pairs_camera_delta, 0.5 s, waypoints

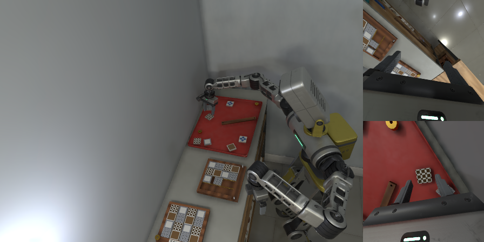R 185 -66 2012, 4 78 62, -70 -43 58, 58. L 317 329 1260, 16 69 71, 19 68 -71, 110. Base. Camera 1466, -16 -69 -71

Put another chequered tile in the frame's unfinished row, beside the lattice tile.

R: position x=+4 y=+31 z=+28 rotation rx=+0.7 ry=+2.6 rz=+2.2 | L: position x=+0 y=+0 z=+0 | base forward=+0 left=+0 turn_left=+0.0
